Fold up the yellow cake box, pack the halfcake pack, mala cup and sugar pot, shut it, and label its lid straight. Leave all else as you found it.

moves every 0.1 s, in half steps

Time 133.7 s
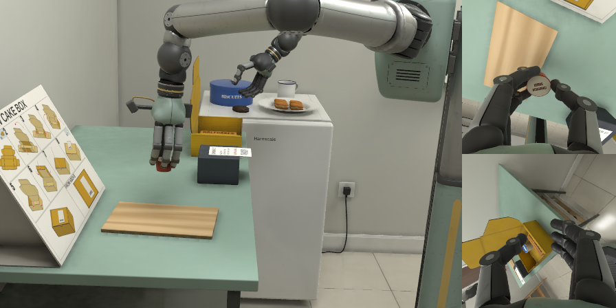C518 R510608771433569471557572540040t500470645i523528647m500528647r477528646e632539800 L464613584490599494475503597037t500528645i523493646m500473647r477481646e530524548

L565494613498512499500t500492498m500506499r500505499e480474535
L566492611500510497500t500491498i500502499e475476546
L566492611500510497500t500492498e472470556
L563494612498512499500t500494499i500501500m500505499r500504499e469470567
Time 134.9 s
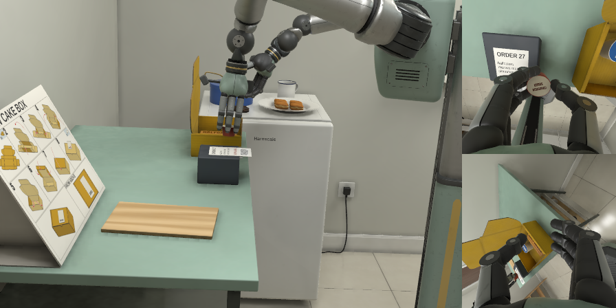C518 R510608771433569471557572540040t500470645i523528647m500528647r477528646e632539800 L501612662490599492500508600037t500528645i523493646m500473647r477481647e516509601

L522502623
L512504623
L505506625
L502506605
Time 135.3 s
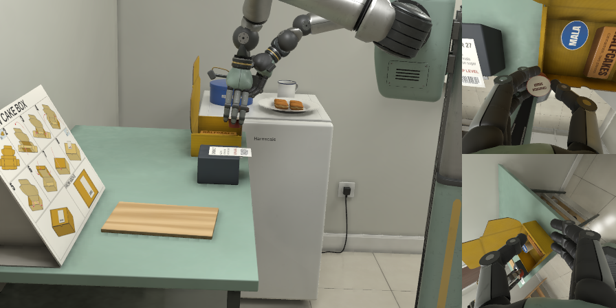C518 R510608771433569471557572540040t500470645i523528647m500528647r477528646e632539800 L504613690490599492502508600037t500528645i523493646m500473647r477481647e520511628

L503504581
L503502552
L502500530
L501500511i500500499
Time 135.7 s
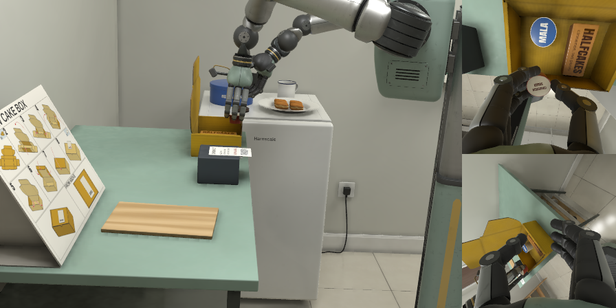C518 R511608771433569471557572540040t500470645i523528647m500528647r477528646e632539800 L505614703490599492502508600037t500528645i523493646m500473647r477481647e525514641

L502498501
hold
hold
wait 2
L501498496
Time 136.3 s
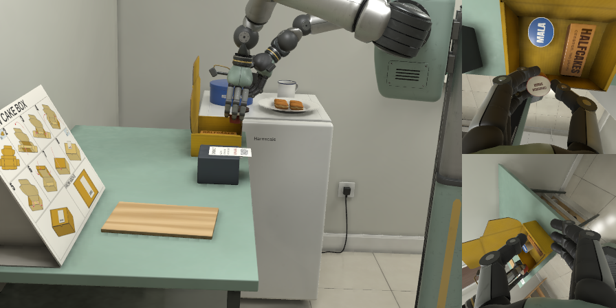C518 R510608771433569471557572540040t500470645i523528647m500528647r477528646e632539800 L505614704489599493502508600037t500528645i523493646m500473647r477481647e525514642

L499498494
L499498494i500500501
hold
hold
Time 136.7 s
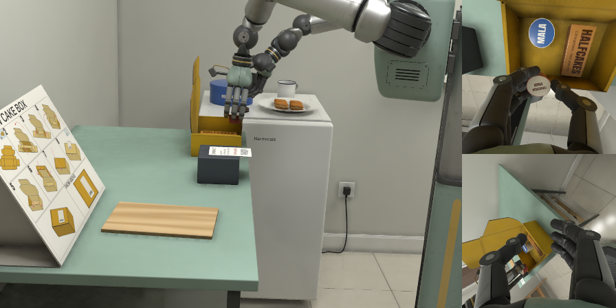C518 R510608771433569471557572540040t500470645i523528647m500528647r477528646e632539800 L504614704489599493502508600037t500528645i523493646m500473647r477481647e525514641

L482520494
L465544490500498500500
L469560491
L485562493
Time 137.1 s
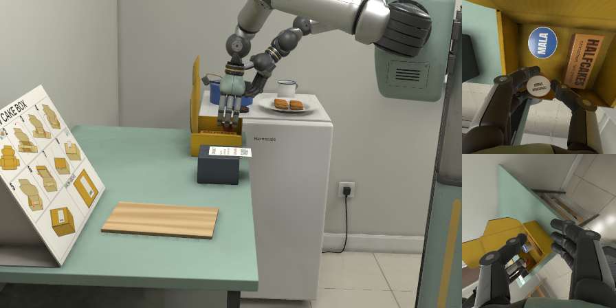C518 R510608771433569471557572540040t500470645i523528647m500528647r477528646e632539800 L499623703490599492501508600037t500528645i523493647m500473647r477481647e524520643

L496558495
L502550497
L504540498
L504532498t500495499m500504499r500503499
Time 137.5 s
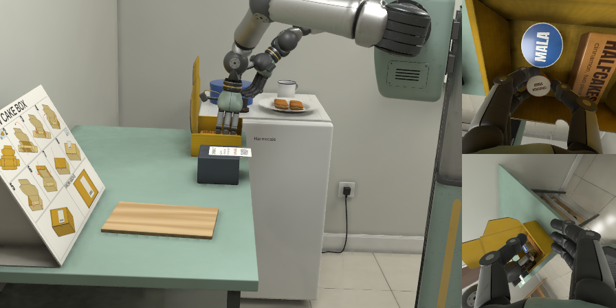C518 R511608771433569471557572540040t500470645i523528647m500528647r477528646e632539800 L498635702490599492501508600037t500528645i523493647m500473647r477481647e524528644

L500516497t500498500m500501500r500501500
L500504497t500501500m500499500r500499500
Li500499500
Lt500501500i500498500m500499500r500499500
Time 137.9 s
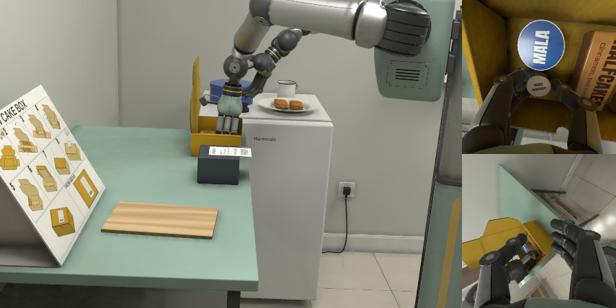C518 R510608771433569471557572540040t500470645i523528647m500528647r477528646e632539800 L498637702490599492501508600039t500529645i523493647m500472647r477480647e524530645

Lt500501500m500499500r500499500
Lt500503500i500496500m500497500r500497500
Lt500507500i500489500m500494500r500490500
Lt500510500i500483500m500491500r500487500
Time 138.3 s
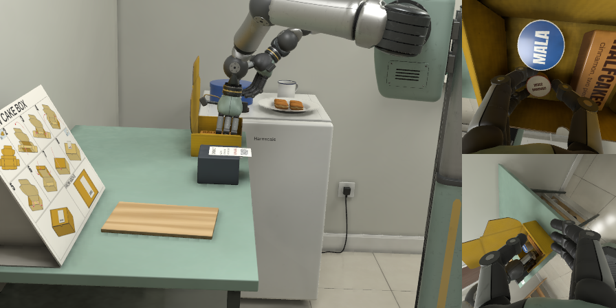C518 R510608771433569471557572540040t500470645i523528647m500528647r477528646e632539800 L498637703490599492501508600044t500531645i523488646m500469647r477476647e524530645

Li500484500
Lt500504500i500485500m500496500
Lt500501500i500489500m500500499
L502490497t500499500m500502500
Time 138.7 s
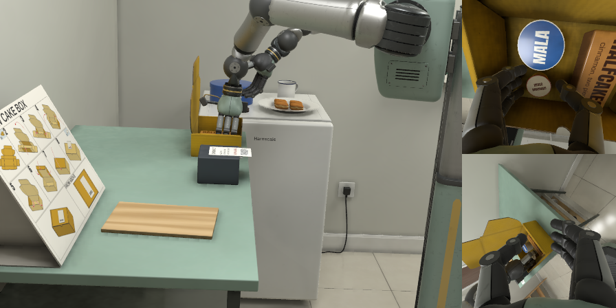C518 R510608771433569471557572540040t500470645i523528647m500528647r477528646e632539800 L498637703490599492501508600057t500538645i523470647m500463647r477466647e524530645

L511456499t500498500i500496500
L517420498m500502500
L509404495
L501406488
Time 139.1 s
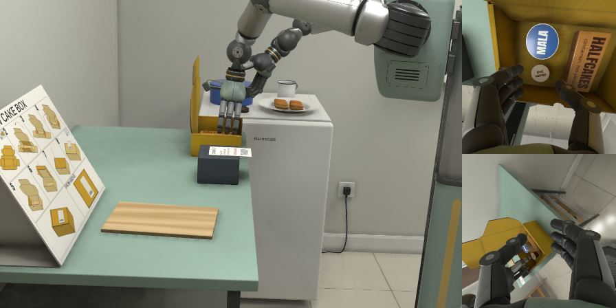C518 R510608771433569471557572540040t500470645i523528647m500528647r477528646e632539800 L500623703489599493501508600054t500537645i523466647m500465647r477466647e524520642

L508430473
L522456459e494460465
L521474463
L514486475
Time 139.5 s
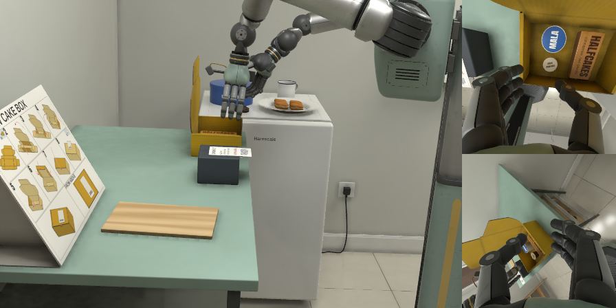C518 R510608771433569471557572540040t500470645i523528647m500528647r477528646e632539800 L503612696489599493501508600053t500536645i523466647m500465647r477466647e523511634

L510494487
hold
hold
hold
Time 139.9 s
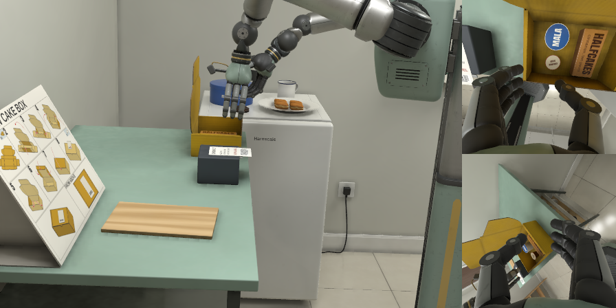C518 R510608771433569471557572540040t500470645i523528647m500528647r477528646e632539800 L503611695489599492501508600053t500536645i523466647m500465647r477466647e522510633

hold
L501498496 B499494504
B497484511
B494473519
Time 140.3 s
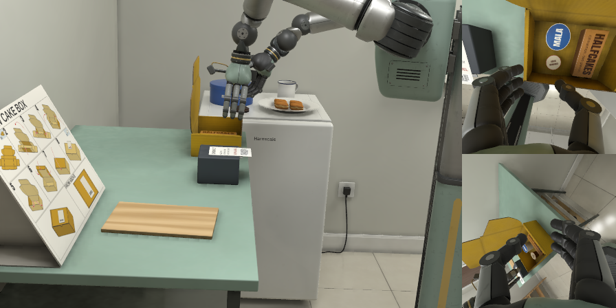C518 R510608771434569471556572541040t500470645i523528647m500528647r477528646e631539803 L504611695490599493500507600053t500536645i523466647m500465647r477466647e524510634

B492463525
B491454531
B491449535
B490446537
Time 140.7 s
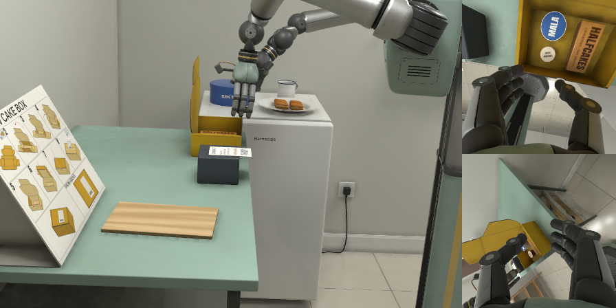C518 R509608778436569465552572546040t500470645i523528647m500528647r477528646e627539819 L510611701490599491491508599053t500536645i523466647m500465647r477466647e535510642

B490445538
B490446538
B491450535
B492456530
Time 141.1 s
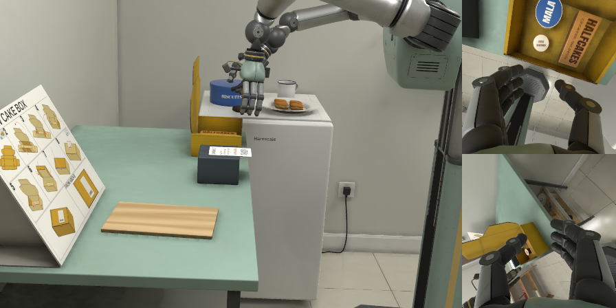C518 R505608785441569457546572552040t500470645i523528647m500528647r477528646e618539839 L515611709491599490480508598053t500536645i523466647m500465647r477466647e547510652

B493464524
B494474519
B496485512
hold
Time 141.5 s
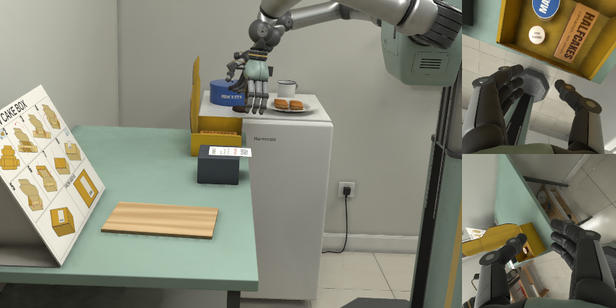C518 R504608788444569454543572554040t500470645i523528647m500528647r477528646e612539849 L518611713492599490474508596053t500536645i523466647m500465647r477466647e553510657

hold
hold
hold
hold
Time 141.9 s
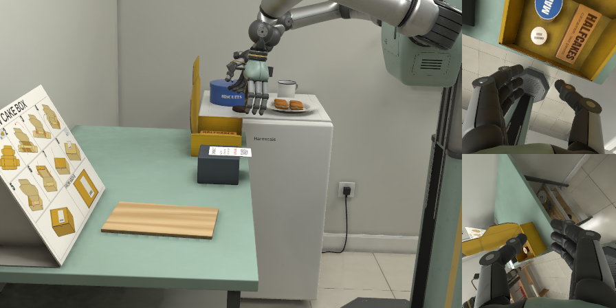C518 R503608787444569454543572554040t500470645i523528647m500528647r477528646e612539849 L518611711492599490474508596053t500536645i523466647m500465647r477466647e553510657

hold
hold
hold
hold
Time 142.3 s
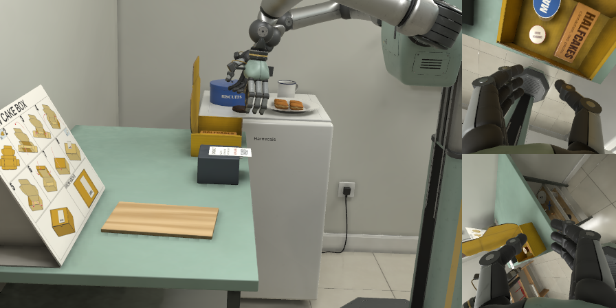C518 R504608788444569454543572554040t500470645i523528647m500528647r477528646e613539849 L518611712492599490474508596053t500536645i523466647m500465647r477466647e553510658

hold
R494454472498514493500t500498500i500503500m500503500r500503500 L501496483511474509500t500497500i500502500m500502500r500503500
R486410446497528488500t500494500i500507500m500506500r500506500 L497496468522448517500t500494500i500506500m500506500r500507500
R481398420497534488500t500491500i500509500m500509500r500509500 L496498456529438518500t500491500i500509500m500509500r500510500
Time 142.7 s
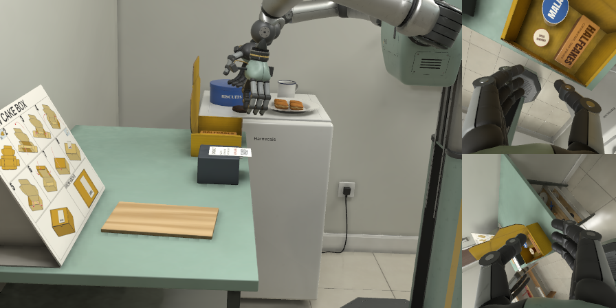C518 R502599783442571459552571548044t500469645i523530647m500530647r477530646e609536848 L517611710487599496456498590050t500534645i523468647m500467647r477468647e552511648

R477410409495536486500t500489500i500511500m500511500r500511500 L496504456531438516500t500489500i500511500m500511500r500506500
R473424404495536486500t500488500i500512500m500512500r500512500e399456447 L495508461533438513500t500494500i500505500m500505500r500506500
R471438400496536489500t500487500i500512500m500512500r500512500e393450433 L497514465533440510500t500494500i500505500m500505500r500505500
R472452392495536491500t500487500i500512500m500512500r500512500e391452416 L496518466535440507500t500497499i500501500m500501500r500503499
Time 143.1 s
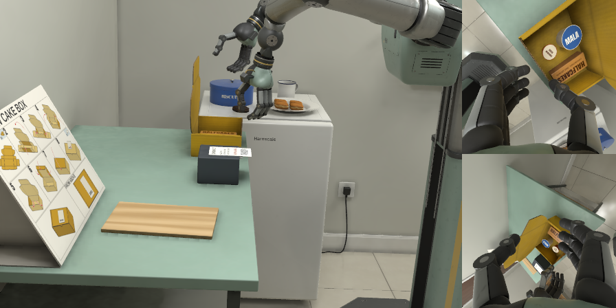C518 R495583762440575472569566530070t500456645i523543647m500543647r477544647e589527837 L515612701476597511422474557032t500526645i523477647m500476647r477477647e553517627

R471464384495534491500t500487500i500512500m500512500r500511500e388456396 L497522465538440507500t500493498i500504499m500504499r500504499
R470474381495532494500t500488500i500511500m500511500r500510500e396458382 L498526460540442503500t500499500i500501500m500501500r500501500
R473482381496530495500r500507500 L498526463537448501500t500497500i500502500m500501500r500502500
R476492390496528495500 L500518477523466500500t500501500i500500501r500499500
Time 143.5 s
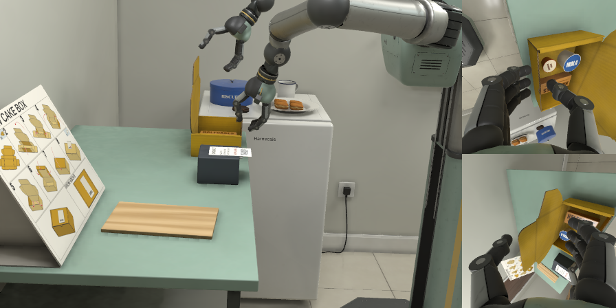C518 R488577738439578485577563510096t500443645i523556647m500556647r477556647e567518814 L514618694466591525408463509026t500522645i523479646m500478646r477479647e558528608

R478498407495522496500 L500504493t500501500m500501500
R486502439497516498500 Lr500499500
R493502470498510499500 L502498504500500500500
R498498486
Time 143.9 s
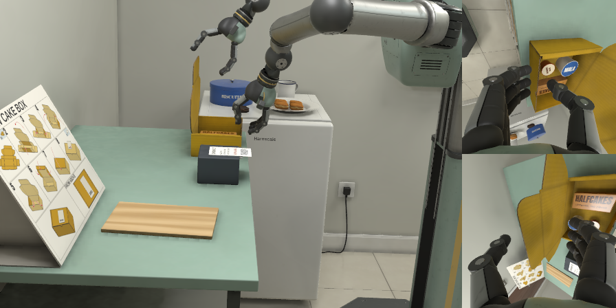C518 R484577723439579492579561498099t500441645i523558647m500558647r477557647e558516796 L513619692465590527407463502026t500523645i523479647m500479646r477479646e559529606

hold
hold
hold
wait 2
R503500502 L503498502
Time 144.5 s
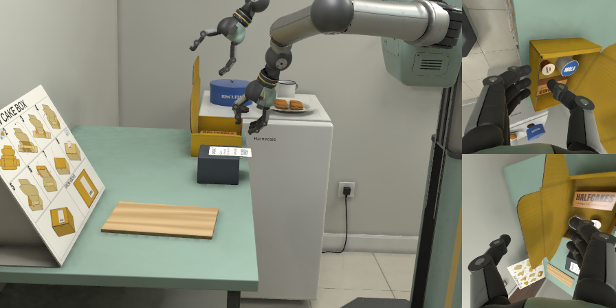C518 R483577723439579491579561498099t500441645i523558647m500558647r477557647e558516795 L513619692465590527407463502026t500523645i523479647m500479646r477479646e559529606

R503498502 L504498505
R503498502
hold
hold
hold
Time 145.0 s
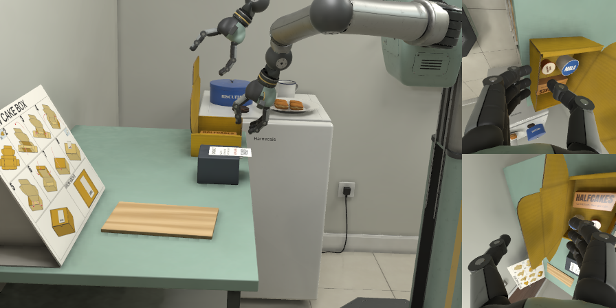C518 R484577723439579491579561498099t500441645i523558647m500558647r477557647e558516795 L513619693465590527407463502026t500523645i523479647m500479646r477479646e558529607

R478528499 L498520503t500498500i500504499m500502500r500503500
R454556497 L491540505t500500501i500502499m500499500r500501500
R446568498 L487548507t500496499i500503499m500502500r500502500e488524519
R450560499 L487542507t500499500i500501500m500501500
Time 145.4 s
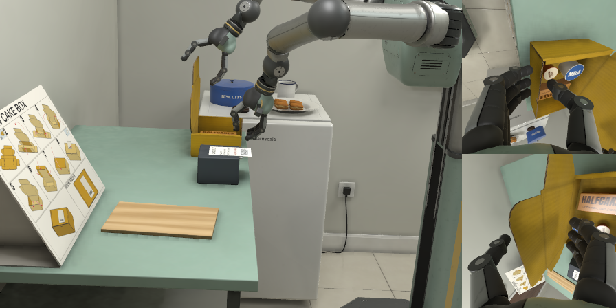C518 R475587722439579492579561498099t500441645i523558647m500558647r477557647e555522792 L511626694465590527407463502025t500522645i523481646m500479646r477480646e557533609

R462548501499498502500 L496524505t500496500i500504500m500504500r500504500
R473534499 Lt500496500i500504500m500504500r500505500
R487518500 Li500505500m500504500r500505500
R500504500500500500500 Lt500496500i500504500m500504500r500505500
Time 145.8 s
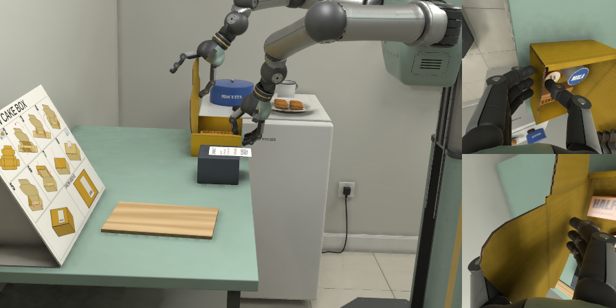C518 R468595722439579491579561499099t500441645i523558647m500558647r477557647e554527790 L511629695465590527407463502017t500518645i523485646m500484646r477484647e556535610

Lt500496500i500504500m500504500r500505500
R500502500500500503500 L500500500500498500500t500496500i500504500m500504500r500505500
R497500500500500513500 Lt500496500i500504500m500504500r500505500
R497498500501500521500 Lt500496500i500499500m500504500r500505500
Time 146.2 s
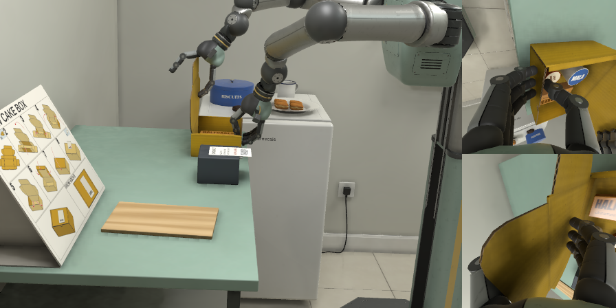C518 R467595722436576491577564499099t500441645i523558647m500558647r477557647e554527791 L511629695465590526407463502008t500514645i523489647m500488646r477490647e556535610

R504498501500500526500 Lt500496500i500499500m500504500r500505500
R512500501501500528500i500498500 Lt500496500m500505500r500505500
R516506502501500528500m500499500e504510521 Lt500501500m500505500
R516514502499500524500 Lt500499500i500501500m500501500r500501500
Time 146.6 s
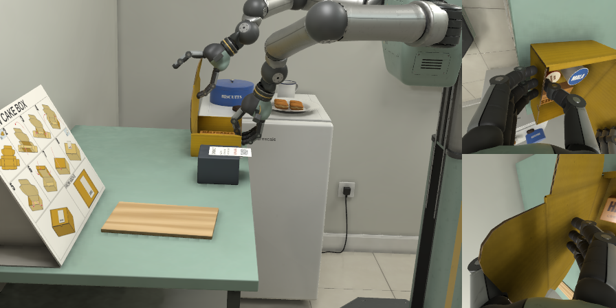C518 R469594722423563491564577499101t500440645i523560646m500559647r477557647e556529795 L511629695464590526407463502002t500512645i523488647m500492647r477494647e556535610

R514526501499500517500i500496500m500498500 Lt500494498i500503499m500501499r500503499
R514540501501500511500t500501500i500496500 Lt500488495i500505498m500503498r500504497
R509554502501500511500i500496500 Lt500486493i500506497m500505497r500506496
R502556501500500513500i500499500 Lt500487494i500505498r500506497
